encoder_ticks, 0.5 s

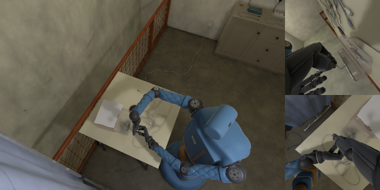R joints 79 53 -66 95 94 -105 78, 460 -273 1001, -61 46 -64, 52 -38 -76, 28, tips 58 103 74, 33 143 97, 6 152 103, -22 145 96. L joints 55 -22 -87 42 22 13 -59, 498 -349 884, 80 -60 -8, 60 80 0, 0, tips 14 -42 124, 24 -49 124, 6 -49 125, -13 -48 121. Torso joints 355. Camera 690 181 2377, -21 -48 -85, -93 37 3
2950,2654,1300,3128,3118,858,2939,28,58,103,74,33,143,97,6,152,103,-22,145,96,2678,1800,1058,2521,2299,2197,1375,0,14,-42,124,24,-49,124,6,-49,125,-13,-48,121,355

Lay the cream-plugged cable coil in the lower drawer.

2995,2657,1275,3131,3142,849,2952,27,58,103,74,33,142,97,6,154,100,-21,145,96,2677,1798,1056,2514,2299,2200,1377,0,23,-77,105,22,-29,114,6,-38,119,-12,-48,121,356
